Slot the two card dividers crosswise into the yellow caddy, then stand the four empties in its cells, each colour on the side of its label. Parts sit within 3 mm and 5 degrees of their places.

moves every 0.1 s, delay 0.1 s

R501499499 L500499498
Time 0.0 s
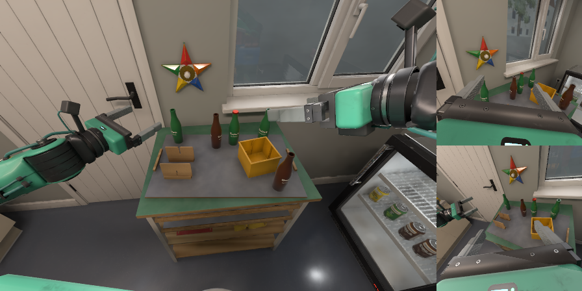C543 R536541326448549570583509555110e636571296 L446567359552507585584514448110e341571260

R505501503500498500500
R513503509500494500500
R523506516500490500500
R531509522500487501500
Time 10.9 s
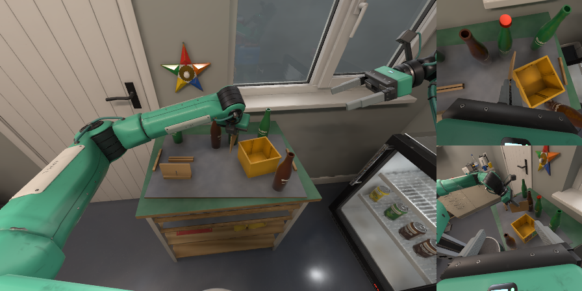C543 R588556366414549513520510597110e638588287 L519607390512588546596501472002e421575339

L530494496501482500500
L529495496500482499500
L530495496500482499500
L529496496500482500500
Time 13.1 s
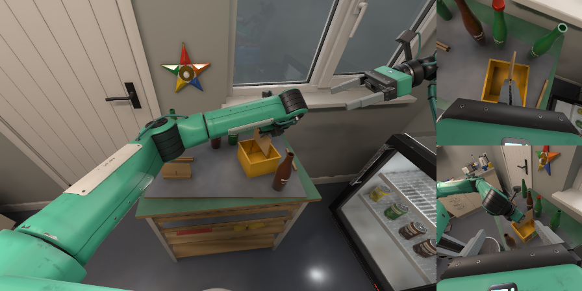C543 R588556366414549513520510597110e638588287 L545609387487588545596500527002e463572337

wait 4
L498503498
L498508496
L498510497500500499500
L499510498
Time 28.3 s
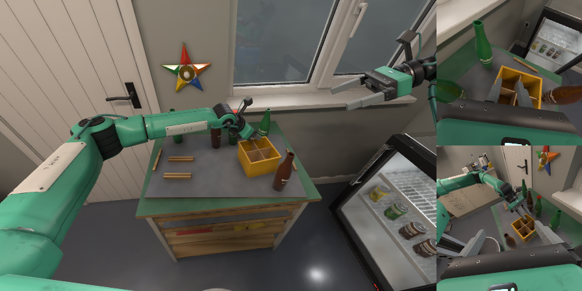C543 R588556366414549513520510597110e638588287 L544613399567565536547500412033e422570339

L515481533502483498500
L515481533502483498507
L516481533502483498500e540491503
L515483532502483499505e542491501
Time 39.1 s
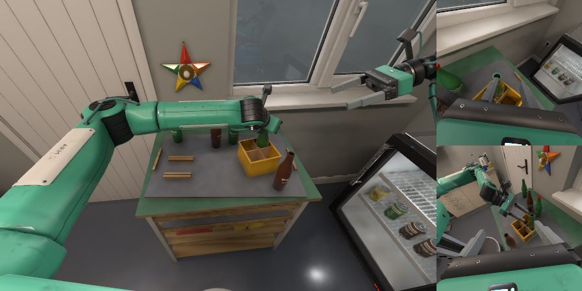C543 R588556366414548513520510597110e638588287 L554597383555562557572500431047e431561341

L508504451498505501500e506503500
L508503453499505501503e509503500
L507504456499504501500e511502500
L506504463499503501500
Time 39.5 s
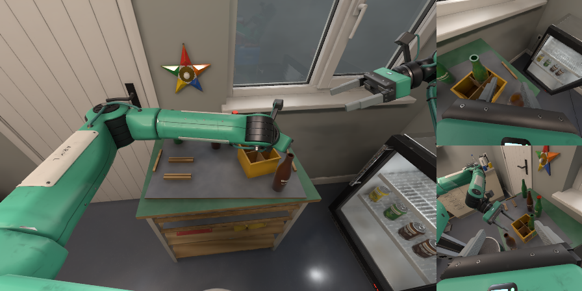C543 R588557366414548513520509598110e638588286 L557600364557563552568500426053e433563341

L504501473
L502501484499501500500
L500500493499501500500
L499499497
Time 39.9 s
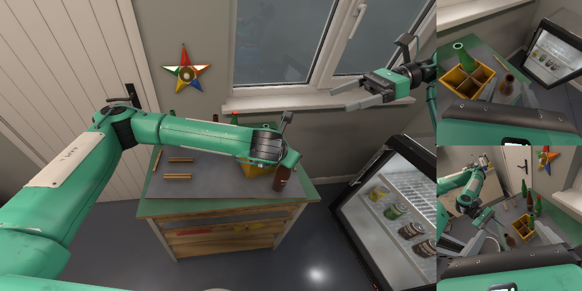C543 R588557366414549513520510597110e638588286 L560601352558565550565499424053e436564341

hold
hold
hold
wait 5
L504507505501500500495
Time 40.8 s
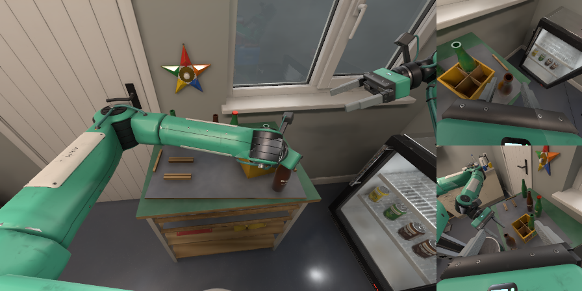C543 R588557366414549513520510597110e638588286 L560601352558565549565499424053e436564341

L510516510501500500493
L513522512
L513523512
L509517509
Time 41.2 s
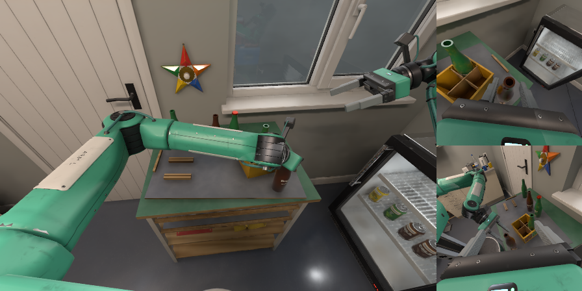C543 R588557366414549513520510597110e638588286 L565610357558565550565500424046e440570341

L505510504
L502505502
hold
hold
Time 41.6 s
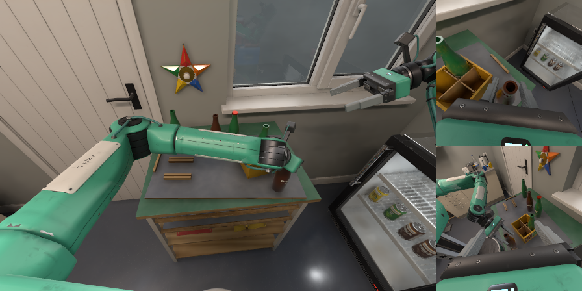C543 R588557366414549513520509597110e638588286 L567614359558564550565500424046e442572340

L499499499500500500460
L498499499500500500460
L498499499500500500460
hold
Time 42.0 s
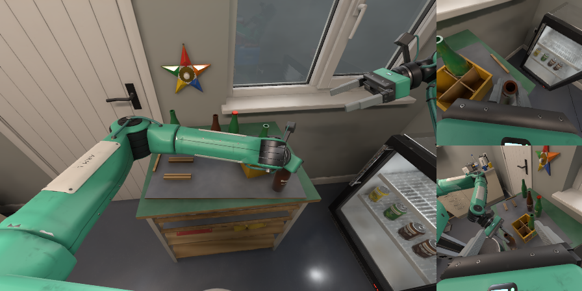C543 R588557366414549513520510597110e638588286 L567614359558564550565500424027e442572340

L499499499
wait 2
L499487499e502490501
L499473500e501482502
L498459502e499473503
L495451506
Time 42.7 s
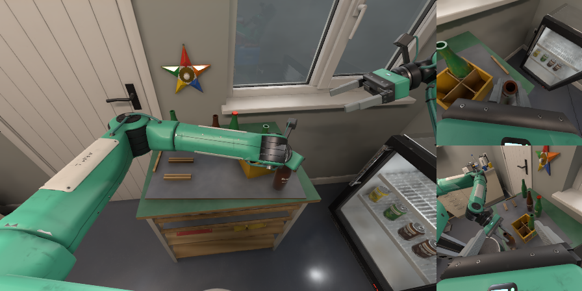C543 R588558366414549513520509598110e638589286 L567607359558565549565500424027e442565341

L493449515
L491453524
L488463533
L487472539
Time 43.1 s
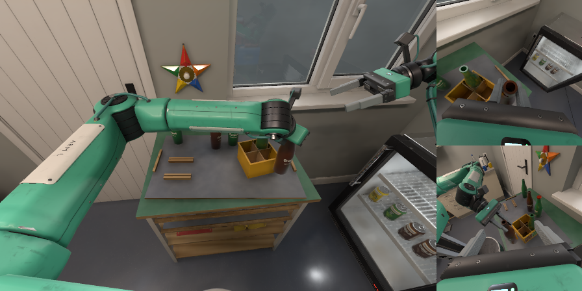C543 R588557366414549513520510597110e638588286 L564586368558565549565500424027e438554342

L486484540e493493500
L488496534e495499500
L492505520e497504500
L495509507
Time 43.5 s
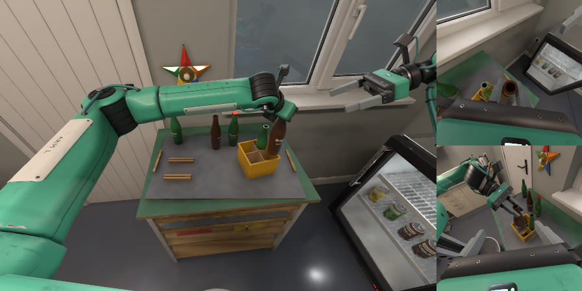C543 R588558366414549513520509597110e638589286 L559582384558565550565500424027e435553341

L498505500
hold
hold
hold
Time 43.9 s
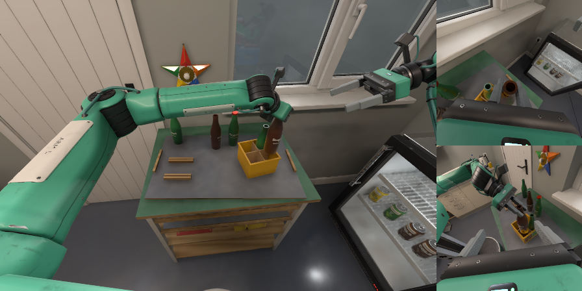C543 R588557366414549513520509597110e638588286 L559584385558565550565500424027e435554341

L498504498
L498511498
L498517498
L498521498
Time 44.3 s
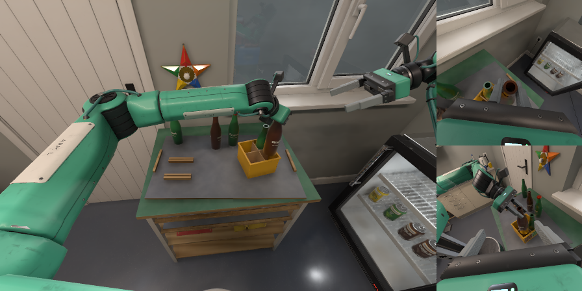C543 R588557366414549513520510597110e638588286 L559589385558565550565500424027e434557341

L499529498
L499535499
L498535499
L498531498
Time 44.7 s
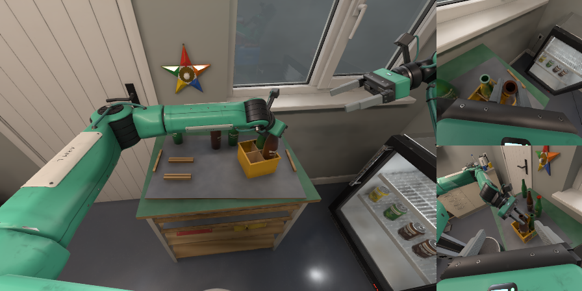C543 R588557366414549513520510597110e638588286 L559604385558565550565500424027e434566341

L498521498
L499512498
L499504499
hold
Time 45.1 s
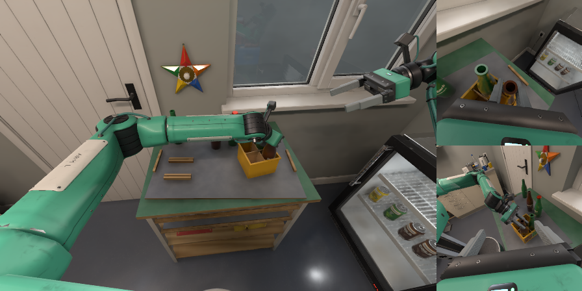C543 R588557366414549513520510597110e638588286 L559612385558565550565500424027e434571340

hold
hold
L498500499
L498501498
L498501498
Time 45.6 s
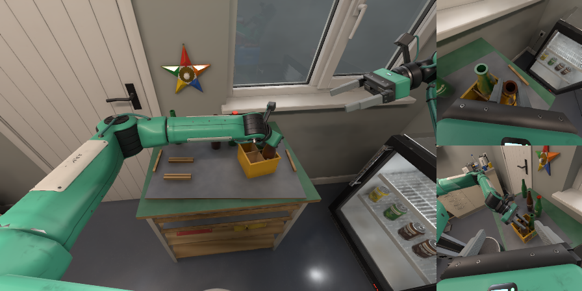C543 R588557366414549513520510597110e638588286 L558612385558565550565500424027e434571340

L499501499500500500512
hold
hold
hold
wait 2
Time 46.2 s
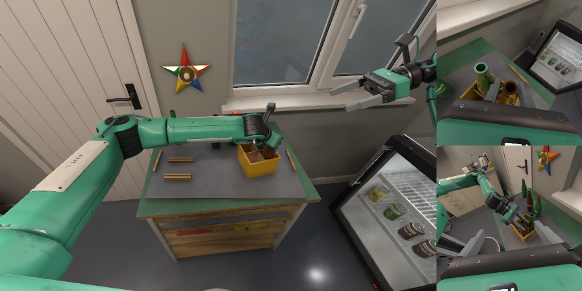C543 R588557366414549513520510597110e638588286 L559613385558565550565500424039e434572340

L496487496
L491474495
L481467499500499500500
L469470506500498500504
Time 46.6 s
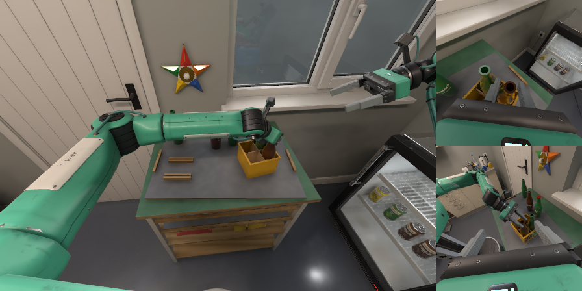C543 R588558366414548513520510597110e638588286 L556606384558565550565500424039e432569341

L459480515501496500500
L453491522500495499507
L450497525500495499500e463500493
L451500524500495500503e465499492
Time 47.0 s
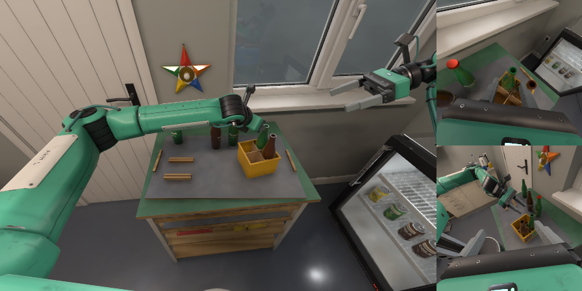C543 R588557366414549513520509597110e638588286 L538599392555564554570500429046e419565339

L451501525501495500500e467499491
L451501526501495499500
L451501525500494499500
L451502526500494500505
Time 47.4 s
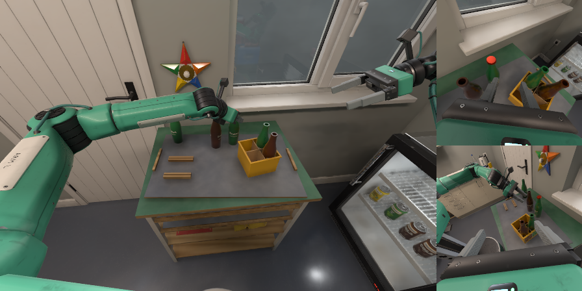C543 R588555366414549513520510597110e638587287 L513598405550563559576500435049e400563334

L455503524501495500500e478501490
L461503521501496499500e483500492
L470502515500497500500
L482500508500498500500
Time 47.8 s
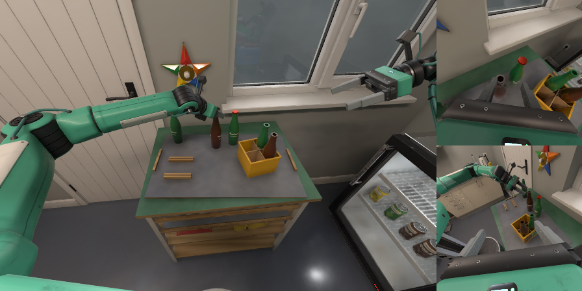C543 R588556366414549513520510597110e638588287 L497600415547563562580500440054e392564330

L492499503
hold
L499499499
hold
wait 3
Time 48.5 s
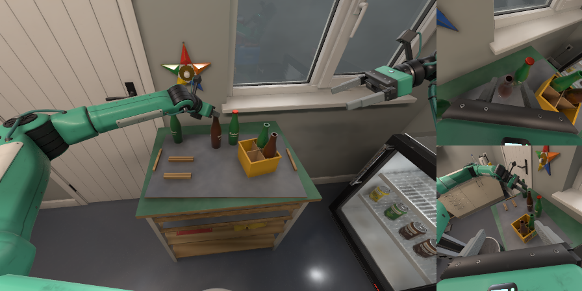C543 R588556366414549513520510597110e638587287 L495600416546563563580500441054e391564329

hold
hold
hold
L500499499
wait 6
L503508504500499500495
L507518509500499500492
L510523512
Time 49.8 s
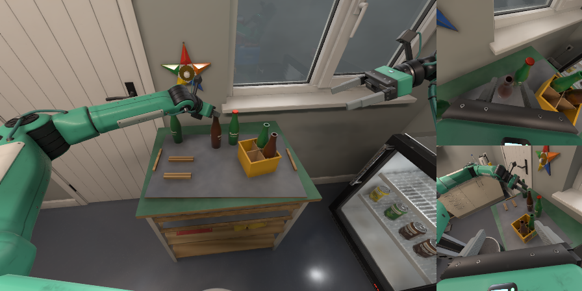C543 R588556366414549513520509597110e638588287 L496603417546563563581500441046e394566331

L510522514
L508518510
L504511506
L501504502
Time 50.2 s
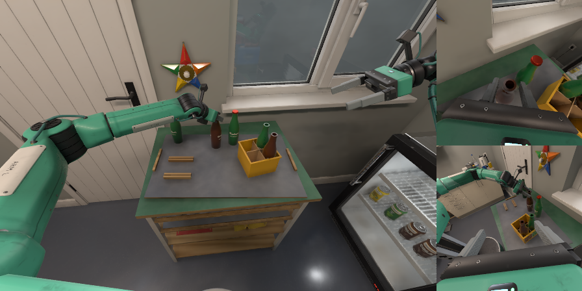C543 R588556366414549513520510597110e638587287 L500611422546563563581500441046e398570332

hold
L499499499
L499499499501500500460
L499499499501500500460
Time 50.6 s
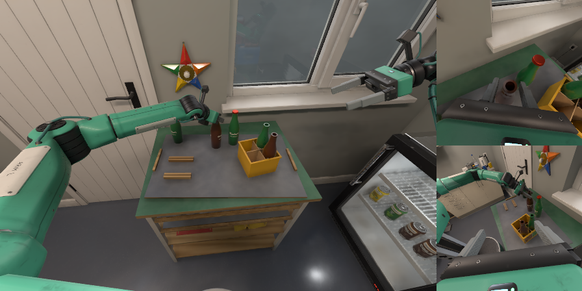C543 R588556366414549513520509597110e638587287 L500613423546563563581500441046e400570333

L499499499500500499462
hold
L500499498500500500500
L500499498
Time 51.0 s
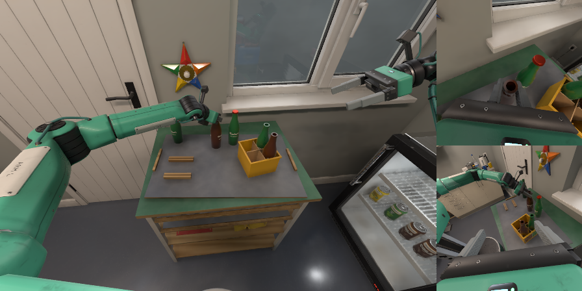C543 R588556366414549513520510597110e638588287 L500613423546562563581500441027e399571333

hold
hold
L499486498e500491501
L501472496e500483502
L505459488
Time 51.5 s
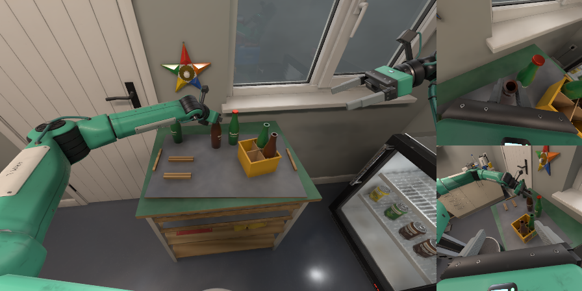C543 R588556366414549513520510597110e638587286 L500609423546563563581500441027e399567333

L510455477500501500500
L514460467
L519470459
L524478457500501500500e504491502
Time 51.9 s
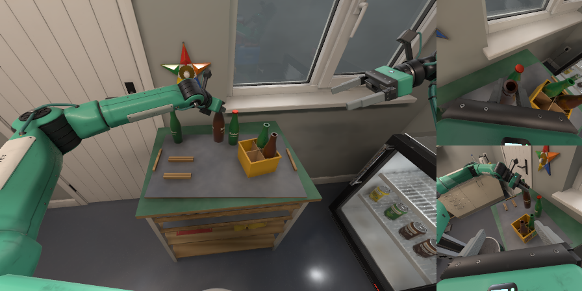C543 R588556366414549513520510598110e638588287 L505594414546563562580500441027e397561333

L528481458e511490505
L533482460500501500500e518492508
L537482464e525493510
L541481469500501499500e532490510
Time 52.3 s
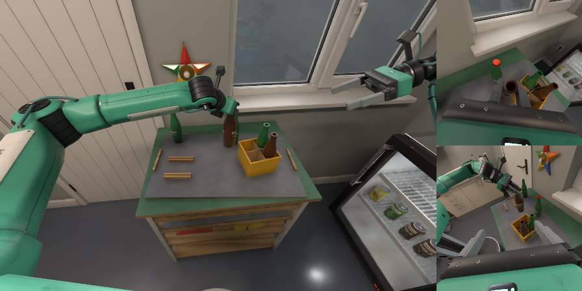C543 R588556366414549513520510597110e638588287 L517585396547563562580500440027e402557335

L543484473e538491511
L541492477501501500500e536494509
L536498480
L521508487500501500500
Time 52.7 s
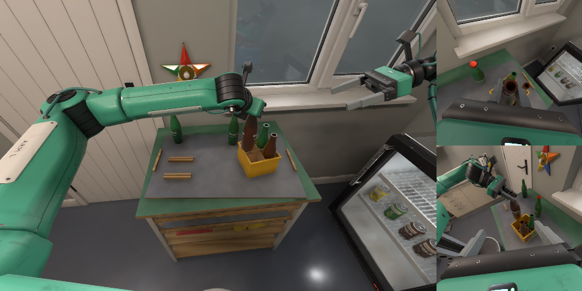C543 R588556366414549513520510597110e638588287 L538580383548563562579500439027e420553340

L507509495
L500507497
hold
hold
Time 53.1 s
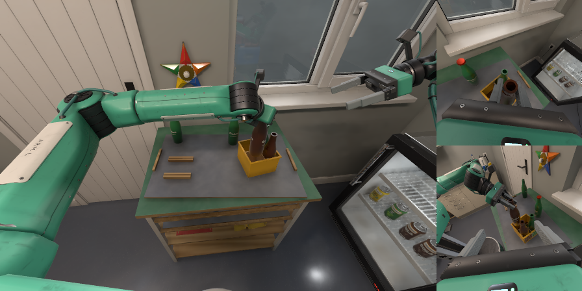C543 R588556366414549513520510597110e638587287 L542583381548563561579500438027e422554340

L499498499
hold
hold
L497498499
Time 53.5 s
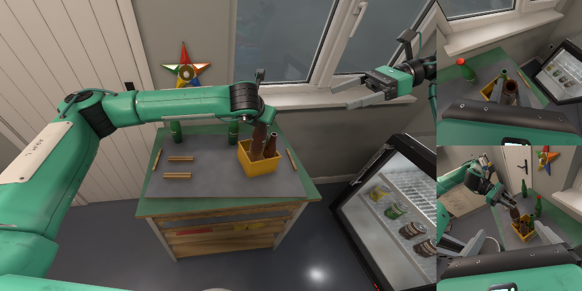C543 R588556366414549513520510597110e638587287 L542583381548563561579500438027e422554340

L497498499
hold
hold
L499504499
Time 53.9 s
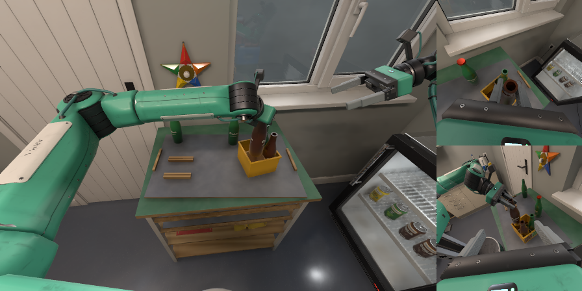C543 R588556366414549513520510597110e638587287 L542583381548563561579500438027e422554340

L499511500
L498517500
L498522499
L498529498
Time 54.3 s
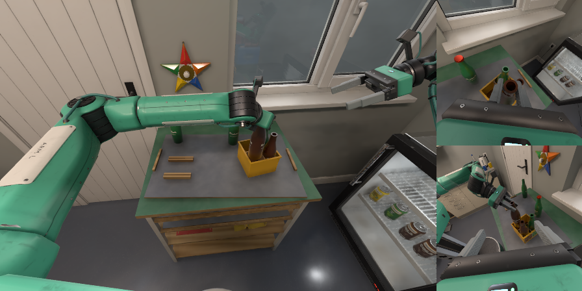C543 R588556366414549513520510597110e638587287 L542591381548563561579500438027e422559340

L499535498e501520499
L499534499e502518499
L499530498e500519498
L499521498e502513499
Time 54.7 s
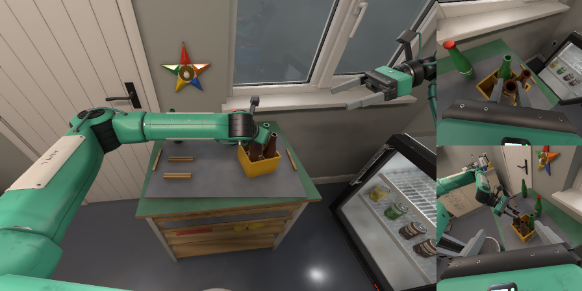C543 R588556366414549513520510597110e638588287 L542606381548563561578500438027e422568340

L498511499
L498504499
hold
hold
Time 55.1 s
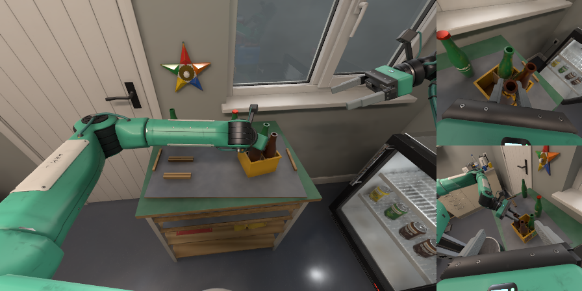C543 R588556366414549513520510597110e638587287 L542610381548563561579500438027e422570339

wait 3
L499497498
hold
L500498499
hold
hold
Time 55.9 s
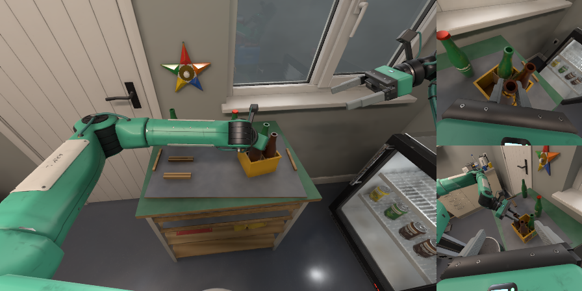C543 R588556366414549513520510597110e638587287 L542609381548563561579500438027e422570340

L499500498
L499503498
L499503499
L499502499500500500512
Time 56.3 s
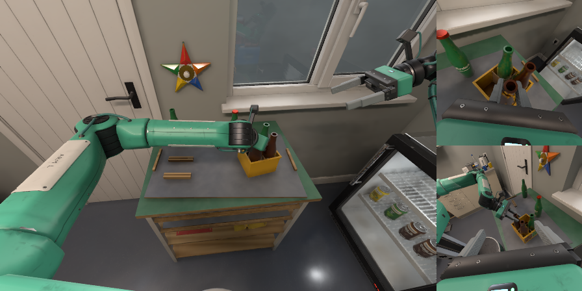C543 R588556366414549513520510597110e638587287 L542611381548563561579500438027e422571339

hold
hold
hold
hold
L499499499
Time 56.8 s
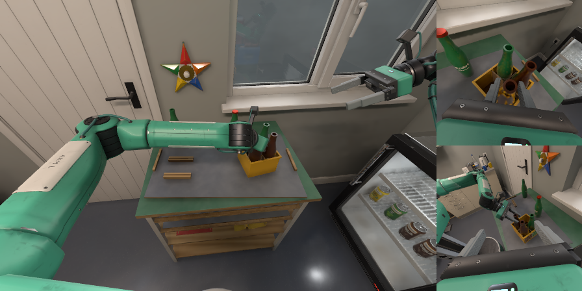C543 R588556366414549513520510597110e638587287 L542611381548563561579500438039e422571339

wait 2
L497486496
L492473494
L481468498500499500500
L470471504500498500503e474483496
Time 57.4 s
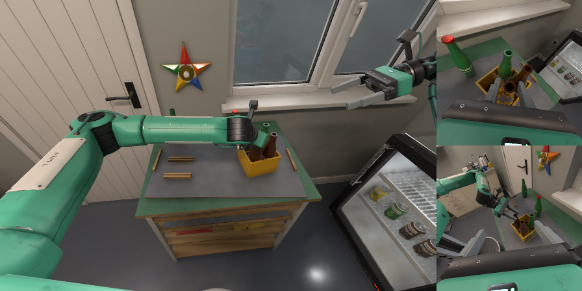C543 R588556366414548513520510597110e638587287 L540604380548563561579500438039e421568340

L459480513500496500500e466487493
L452490520500495500500e462494490
L450497523500495500500e462498488
L449497523500496500503e462496486
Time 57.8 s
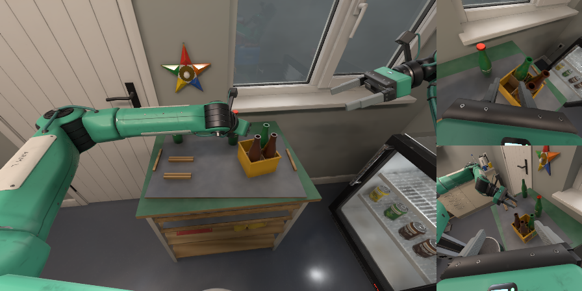C543 R588556366414549513520509597110e638588287 L519597388544563564583500444042e403562335

L449499523500496500500e465499485
L450500523500495500500e469500485
L450501523500495500500e472500485
L450501523500495500504e472499484
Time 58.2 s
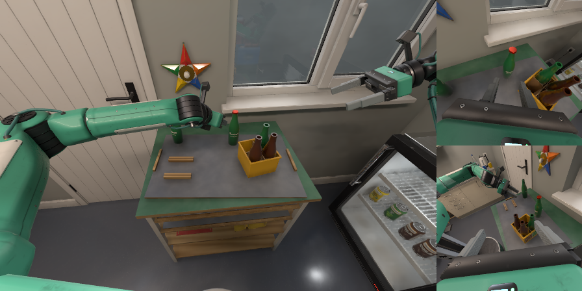C543 R588556366414549513520509597110e638588287 L497597399539563567586500450045e388562328

L449501524500495500500e475500484
L450501523500495500500e478500485
L450501524501495500500e479498485
L451502523501495500503
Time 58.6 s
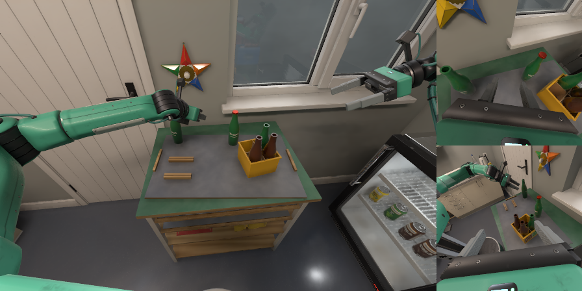C543 R588556366414549513520509597110e638588287 L474598410534563570590500456049e377561321

L450501524500495500500
L451501523500495500500
L454501522500496500500e490500491
L459501519500496500500e493497494
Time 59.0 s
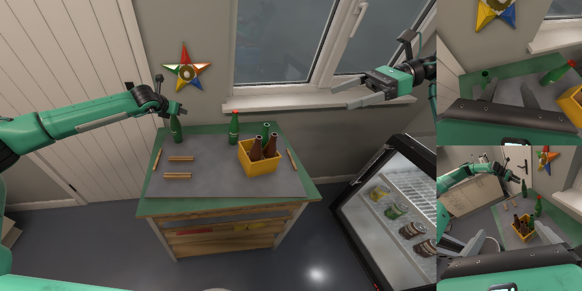C543 R588556366414549513520510597110e638587287 L455599420529563572593500462052e371561316

L470500513500497500500
L482500508500498500503
L492498504
hold
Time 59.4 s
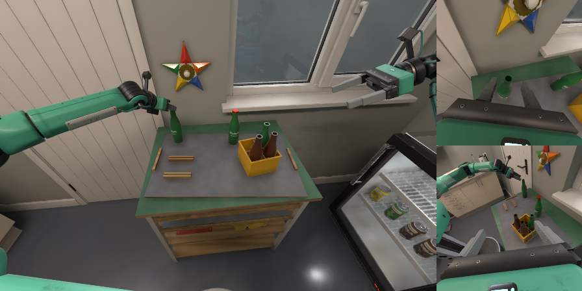C543 R588555366414549513520510597110e638587287 L444599426527563573594500465055e368560313

hold
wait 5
L501500498
hold
hold
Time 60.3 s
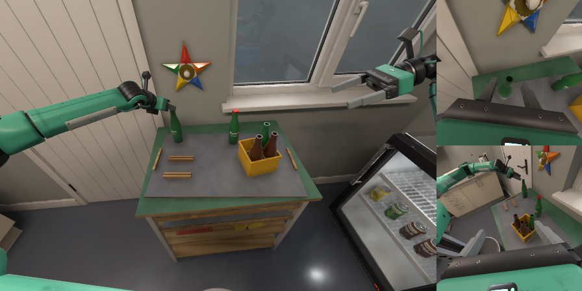C543 R588555366414549513520510597110e638587287 L444599425527563573594500466055e368560313

hold
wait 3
L503508505501500500494
L505517512501500500491
L506523515
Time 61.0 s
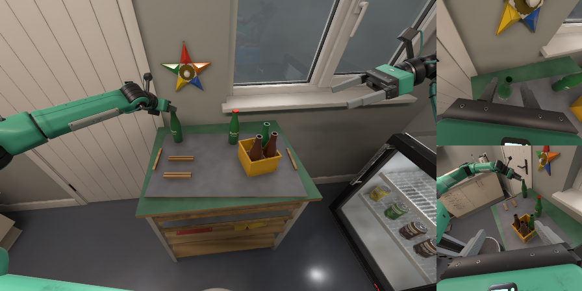C543 R588555366414549513520509597110e638587287 L445603428527562573594500465046e371562316

L505522515
L504517512
L503511507
L501505503
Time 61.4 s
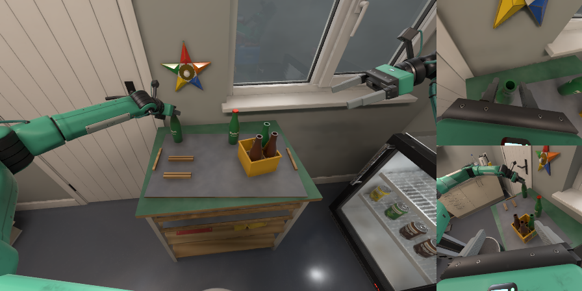C543 R588555366414549513520510597110e638587287 L447611434527562573594500465046e375565319

hold
hold
L500499498500500500460
L500499498500500500460
